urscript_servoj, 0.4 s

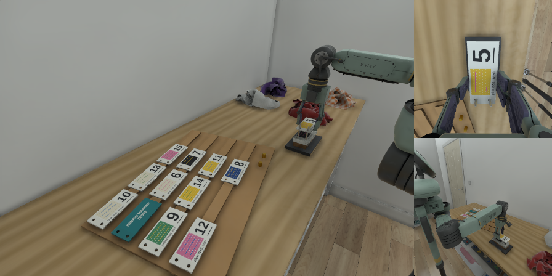R joints 103 102 -81 108 -77 94 92, 541 -345 104, 0 -1 -100, -100 -8 0, 55. Torso joints 619. Base. Camera 296 501 479, 59 -64 -49, -73 -68 0
servoj([1.7959, 1.7724, -1.4219, 1.8888, -1.3414, 1.6474, 1.6108])
rq_move(138)
set_torso([0.619])
set_base([0.000, 0.000, 0.0000])

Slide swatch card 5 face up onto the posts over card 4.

servoj([1.7990, 1.7339, -1.4801, 1.9161, -1.3970, 1.6003, 1.6210])
rq_move(156)
